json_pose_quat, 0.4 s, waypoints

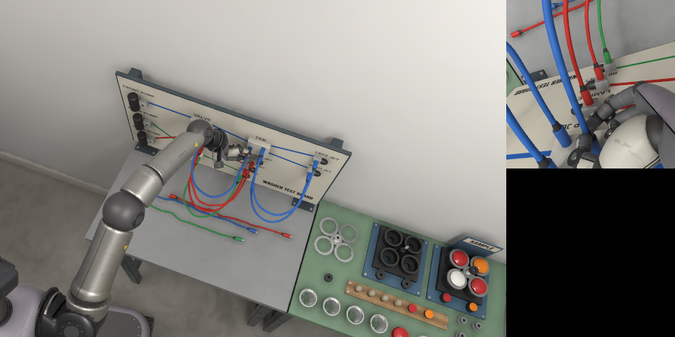R 584 -483 306, 21 -95 -24, 10 27 -96, 0, tips 15 30 89, 16 45 91, 5 38 53, -8 35 47. Base. Camera -22 -455 1443, 45 -3 -89, 15 -98 11
{"arm": {"position": [0.584, -0.483, 0.306], "rotation": [0.115, -0.023, 0.788, -0.605], "gripper": 0.000, "thumb": [0.015, 0.030, 0.089], "index": [0.016, 0.045, 0.091], "middle": [0.005, 0.038, 0.053], "ring": [-0.008, 0.035, 0.047]}, "base": [0.000, 0.000, 0.000]}

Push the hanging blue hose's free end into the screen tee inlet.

{"arm": {"position": [0.578, -0.481, 0.306], "rotation": [0.118, -0.026, 0.786, -0.606], "thumb": [0.016, 0.044, 0.082], "index": [0.019, 0.031, 0.083]}, "base": [0.001, 0.000, 0.002]}
